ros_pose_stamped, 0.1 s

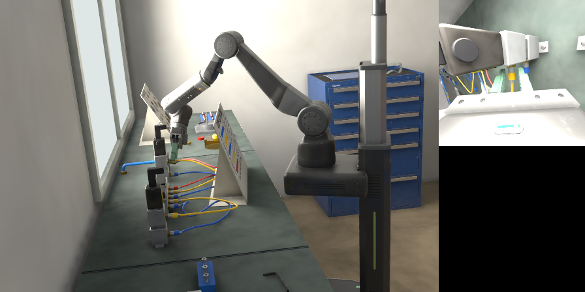R 628 67 85, -2 67 -74, 28 -71 -64, 26. Base. Camera -164 1883 678, 30 -92 -27, -95 -29 -8
pose: {position: {x: 0.6284, y: 0.0670, z: 0.0853}, orientation: {x: -0.924, y: -0.137, z: -0.043, w: 0.355}}
gripper: {position: 0.0264}
base: {forward: 0.0000, left: 0.0000, turn_left: 0.000}

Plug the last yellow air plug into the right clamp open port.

pose: {position: {x: 0.6290, y: 0.0669, z: 0.0854}, orientation: {x: -0.923, y: -0.136, z: -0.046, w: 0.356}}
gripper: {position: 0.0398}
